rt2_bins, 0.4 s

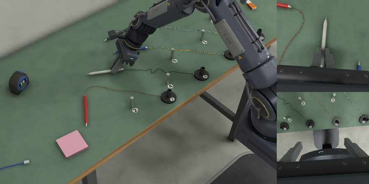R 377 29 274, 0 0 -100, 0 -100 0, 110. L 610 344 16, 24 44 -87, 88 -47 0, 9. Camera -206 965 1028, 49 -45 -74, -66 -75 2

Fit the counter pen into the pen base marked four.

0 128 128 128 128 128 128 0 120 121 148 113 136 128 255
